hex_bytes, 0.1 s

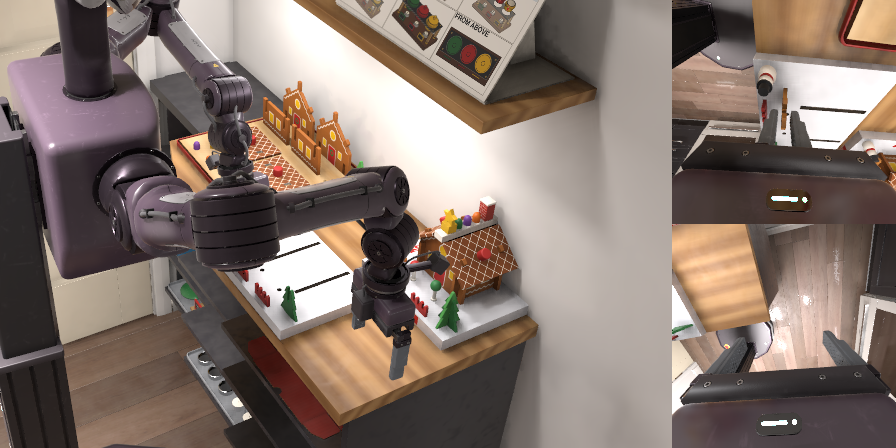R 121 977 1015, 0 100 0, 45 0 -89, 110. L -109 1090 1419, 19 94 -28, 84 -1 54, 17. Base. Camera 1169, 3 59 80, 100 -6 0

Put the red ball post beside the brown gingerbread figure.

8008008008008008000007DB804784800800800D78800800800
